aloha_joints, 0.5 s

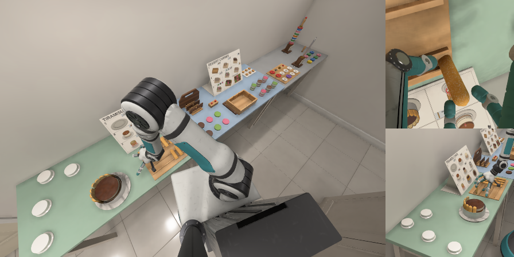R joints -47 41 130 -1 -30 1, 408 381 69, 41 46 -79, 54 58 62, 66, tips 0 -41 146, 113 -36 129, 24 33 147, -24 33 147, -113 -37 129. Torso joints 756. Base. Camera 8 167 888, 51 -17 -84, -31 -95 0
[-0.825, 0.721, 2.274, -0.017, -0.517, 0.018, 0.42, 0.000, -0.041, 0.146, 0.113, -0.036, 0.129, 0.024, 0.033, 0.147, -0.024, 0.033, 0.147, -0.113, -0.037, 0.129, 0.756, 0.000, 0.000, 0.000]

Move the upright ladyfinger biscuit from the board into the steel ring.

[-0.826, 0.705, 1.909, 0.021, 0.380, 0.006, 0.33, 0.000, -0.032, 0.146, 0.113, -0.036, 0.129, 0.019, 0.026, 0.147, -0.019, 0.026, 0.147, -0.114, -0.037, 0.128, 0.756, 0.000, 0.000, 0.000]
